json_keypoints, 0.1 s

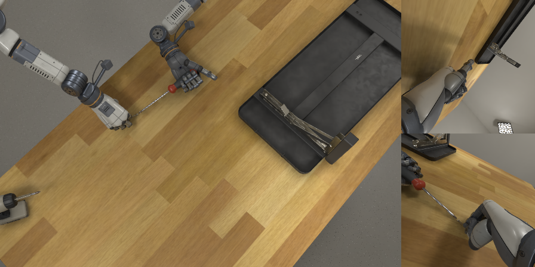R 469 61 18, -17 20 -96, 76 65 0, 0, tips 21 44 80, 17 48 125, 6 44 75, -10 40 66, -23 38 60. L 403 296 90, 84 33 43, -27 -44 86, 0, tips 66 -95 80, 22 -36 65, 5 -33 66, -12 -32 66, -28 -37 69. Camera 956 315 1205, -33 -2 -94, 4 100 -3
{"right": {"points": [489.6, 36.8, 133.3, 461.6, 54.4, 17.6, 476.7, 67.5, 17.6], "thumb": [21.2, 44.1, 80.3], "index": [17.2, 47.8, 124.5], "middle": [5.9, 43.8, 74.6], "ring": [-9.9, 40.5, 66.1], "little": [-22.6, 38.5, 59.9]}, "left": {"points": [302.1, 256.6, 38.0, 400.0, 292.0, 98.4, 405.4, 300.8, 81.3], "thumb": [66.0, -95.1, 79.8], "index": [21.7, -35.8, 65.0], "middle": [4.5, -33.0, 66.3], "ring": [-11.8, -32.0, 66.3], "little": [-27.5, -37.3, 69.3]}}

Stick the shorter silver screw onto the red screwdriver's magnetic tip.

{"right": {"points": [489.7, 36.3, 131.1, 461.6, 53.8, 15.3, 476.7, 66.9, 15.4], "thumb": [20.7, 43.7, 80.8], "index": [16.8, 48.3, 124.3], "middle": [5.7, 43.6, 74.1], "ring": [-10.3, 39.8, 66.6], "little": [-22.5, 38.5, 59.8]}, "left": {"points": [310.6, 265.6, 39.6, 411.0, 295.5, 98.9, 416.7, 303.9, 81.6], "thumb": [64.1, -96.0, 80.1], "index": [21.9, -39.1, 59.4], "middle": [5.0, -37.0, 59.4], "ring": [-10.9, -33.5, 62.0], "little": [-27.6, -37.7, 67.5]}}
